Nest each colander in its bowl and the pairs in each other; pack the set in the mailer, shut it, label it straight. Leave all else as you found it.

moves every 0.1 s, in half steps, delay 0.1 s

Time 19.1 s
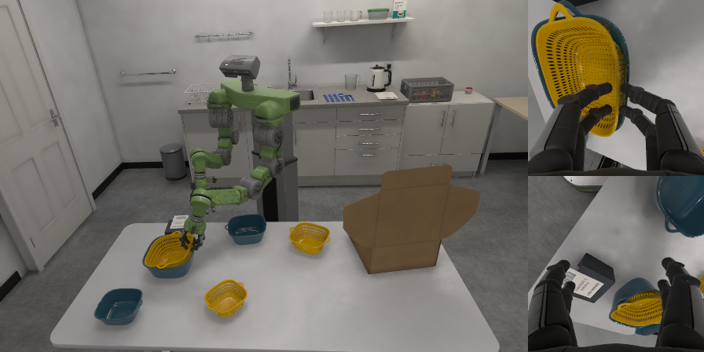C529 R409734613495598480566488426126t518426647i518574647m482574647r482426647e429704694 L404742551466594503594534494016t519516646i518484646m482484646r482516646e472707606

L512452488497506494500
L522450472494512491500
L538470445491526481500t500502500
L549496423487538470500
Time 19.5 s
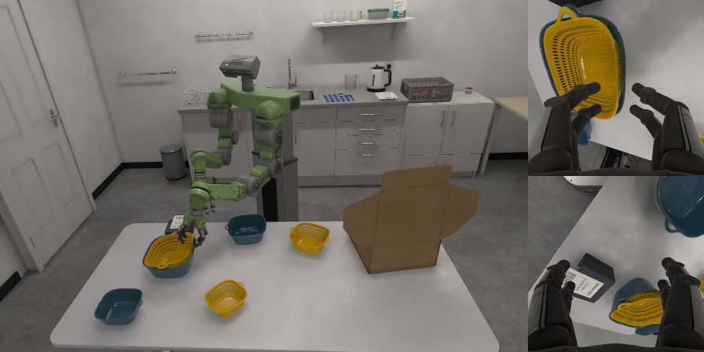C529 R409734613495598480566488426126t518426647i518574647m482574647r482426647e429704694 L409733544474596502595526483045t519530647i518469647m482469647r482530647e470699600

L555506412484542466500
L555508412483544468500
L555510414483544468500
L556510416483542466500
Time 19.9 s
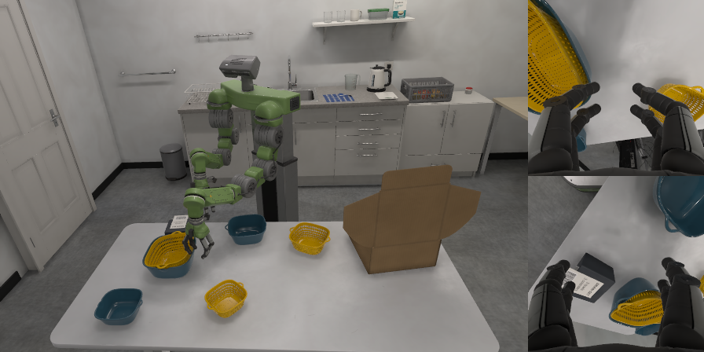C529 R409734613495598480566488426126t518426647i518574647m482574647r482426647e429704694 L420735527494600497589504455046t519531647i518469647m482469647r482531647e466695591

L554508421481540469500
L547508428483536472500
L538508443486528478500
L524504462490520485500
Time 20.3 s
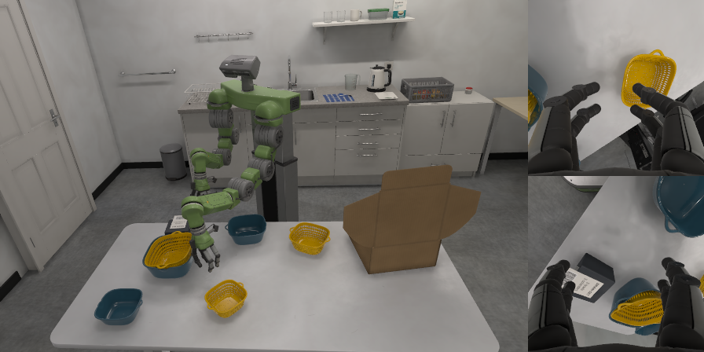C529 R409734613495598480566488426126t518426647i518574647m482574647r482426647e429704694 L431737510514598486572481433046t519531647i518469647m482469647r482531647e463694583

L513502482493512493500
hold
hold
hold
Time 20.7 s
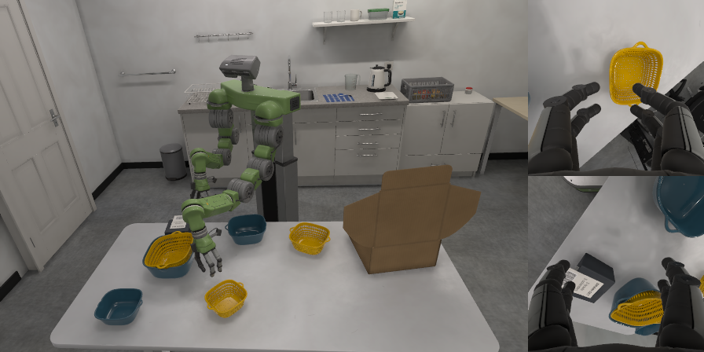C529 R409734613495598480566488426126t518426647i518574647m482574647r482426647e429704694 L434738506517597481566475429046t519531647i518469647m482469647r482531647e463695581

hold
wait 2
L498498502
hold
hold
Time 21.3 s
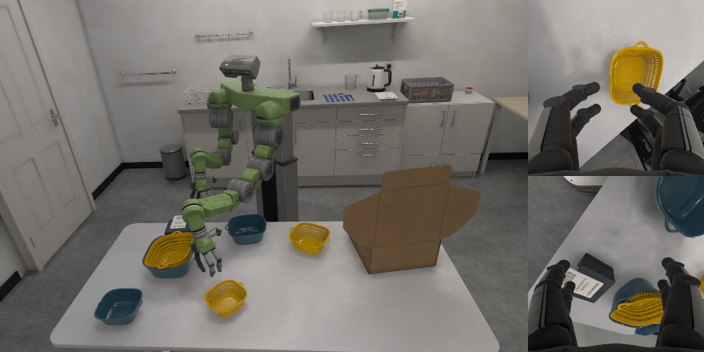C529 R409734613495598480566488426126t518426647i518574647m482574647r482426647e429704694 L433738506517597481566475429046t519531647i518469647m482469647r482531647e463695581

hold
L502518502t500495500i500505500m500505500r500495500
L502540502
L502560500t500495500i500505500m500505500r500495500
L504568497t500495500i500505500m500505500r500495500
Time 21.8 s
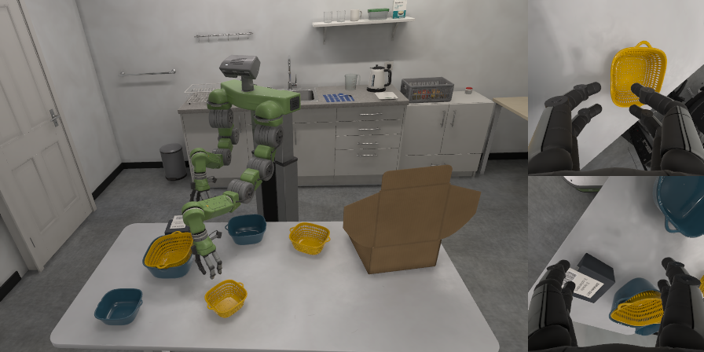C529 R409734613495598480566488426126t518426647i518574647m482574647r482426647e429704694 L433742506517597481566475429039t519527647i518472647m482472647r482528647e463697582

L506564497t500495500i500505500m500505500r500495500
L506552497t500495500i500505500m500505500r500495500
L506540497t500495500i500505500m500505500r500495500
L508532497t500495500i500505500m500505500r500495500
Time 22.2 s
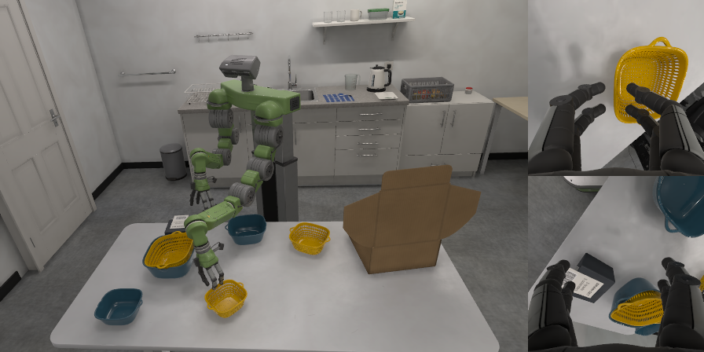C529 R409734613495598480566488426126t518426647i518574647m482574647r482426647e429704694 L434756504517597482566475429028t519521647i518477647m482477646r482522646e464701582

L504518499t500495500i500505500m500505500r500495500
L502504500t500495500i500505500m500505500r500495500
Lt500495500i500505500m500505500r500495500
Lt500495500i500505500m500505500r500495500
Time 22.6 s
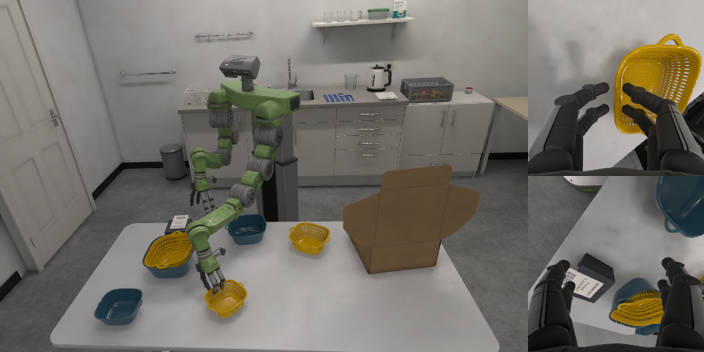C529 R409734613495598480566488426126t518426647i518574647m482574647r482426647e429704694 L435761503517597481566475429015t519515647i518484647m482484647r482516647e464701582

Lt500495500i500505500m500505500r500495500
Lt500495500i500506500m500505500r500495500
Lt500495500i500506500m500505500r500495500
Lt500495500i500506500m500505500r500495500
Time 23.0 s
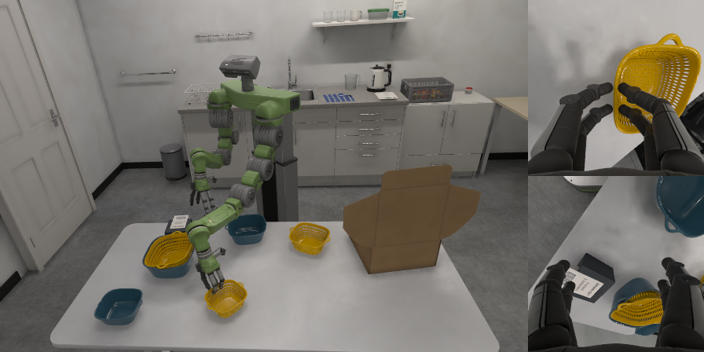C529 R409734613495598480566488426126t518426647i518574647m482574647r482426647e429704694 L435761503517597481566475429005t519509647i518488647m482488647r482511647e464702582

Li500506500m500505500r500495500
Lt500499500i500503499m500501500r500499500
L501494504t500492496i500512494m500510495r500490495
L501478504t500486492i500521488m500519489r500481489
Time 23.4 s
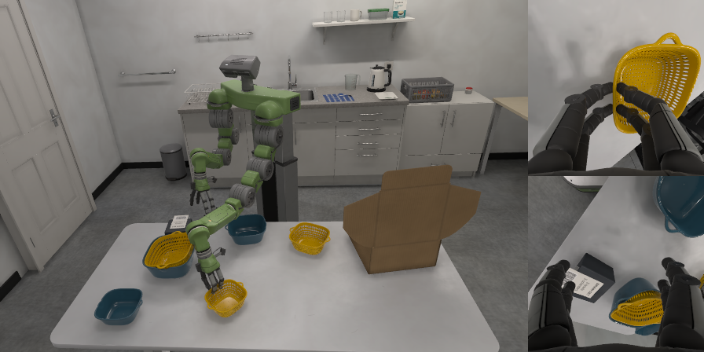C529 R409734613495598480566488426126t518426647i518574647m482574647r482426647e429704694 L435761503517597481566475429000t519507647i518492648m482492647r482508647e464702582

L500456502t500481489i500527484m500525485r500475485e498492498
L500432502i500526485m500523487e495486493
L500416502r500477487e493476491
L496400503e490466485
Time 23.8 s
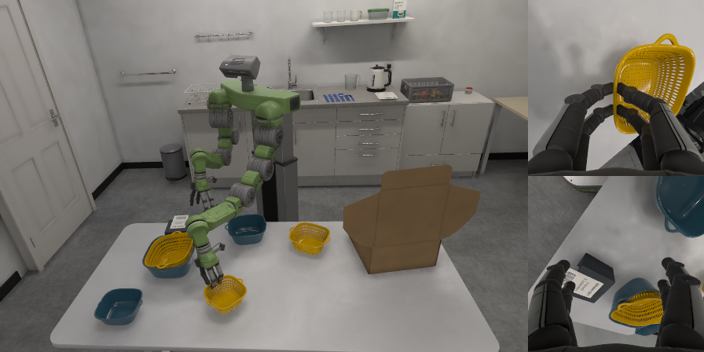C529 R409734613495598480566488426126t518426647i518574647m482574647r482426647e429704694 L435753504517597481566475429000t519505646i518493647m482494646r482506646e464700582

Re500502498 L491396506e486454486
L472408513502510500500
L452430518502524500500
L435454523502540500500
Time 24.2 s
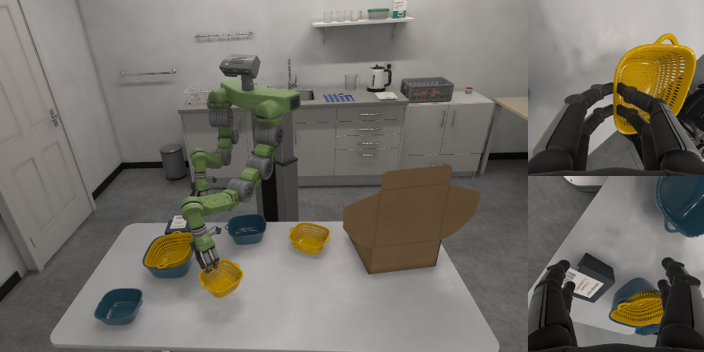C529 R409734613495598480566488426126t518426647i518574647m482574647r482426647e429705694 L431731505515597481562475425000t519505646i518493647m482494646r482506646e460691580

L425472526502550500500
L416486530502554500500
L410494533502556502500
L414498532502554502500
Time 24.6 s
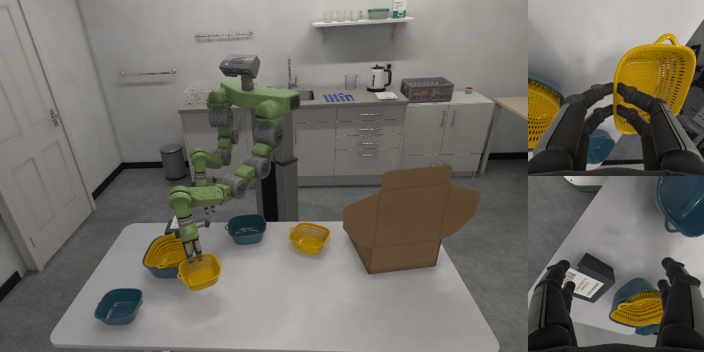C529 R409734613495598480566488426126t518426647i518574647m482574647r482426647e429705694 L416726509509597478535476409000t519505646i518493647m482494646r482506646e455689581

L420498529502548502500
L439498522502536502500
L458496515500526502500
L479498509500514502500
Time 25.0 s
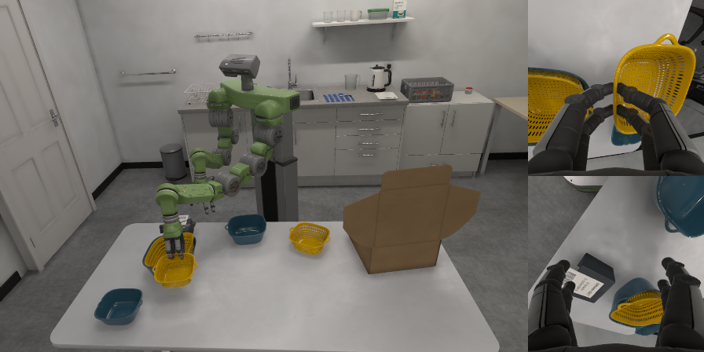C529 R409734613495598480566488426126t518426647i518574647m482574647r482426647e429705694 L399726514501598478502478402000t519505646i518493647m482494646r482506646e448686583

hold
hold
hold
hold
